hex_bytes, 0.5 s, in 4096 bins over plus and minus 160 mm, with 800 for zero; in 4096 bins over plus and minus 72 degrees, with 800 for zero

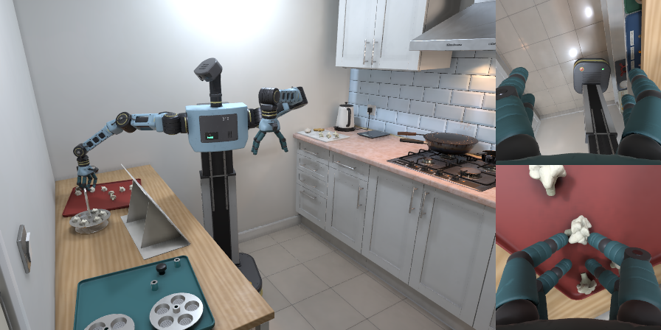R -929 729 1769, 0 100 0, -32 0 -95, 21, tips 19 -19 131, 19 18 131, -19 16 131, -19 -16 131. L 81 403 1349, 0 100 0, -98 0 -20, 112, tips 19 66 131, 19 -66 131, -19 -66 131, -19 66 131. Base. Camera 760, -1 33 94, 100 3 0

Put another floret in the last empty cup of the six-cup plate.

80B8226D3800800800F5E8008307EE8007BA7E18007C67E780083A7E7800800800800800800000800800800800800800800800800800800800800800800
